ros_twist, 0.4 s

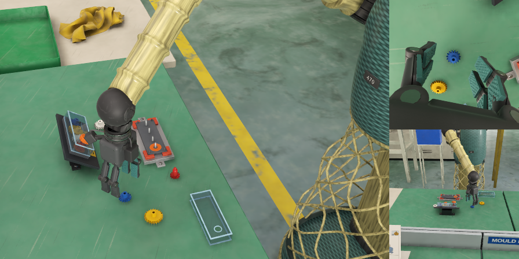R 904 -31 67, 0 -1 -100, -79 -61 0, 70. Base. Camera 1098 850 961, -32 -71 -63, -93 37 4

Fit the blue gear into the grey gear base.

twist: {linear: {x: -0.017, y: 0.017, z: -0.073}, angular: {x: 0.00, y: 0.00, z: -0.07}}
gripper: {position: 0.028}
cmd_vel: {linear: {x: 0.000, y: 0.000}, angular: {z: 0.000}}
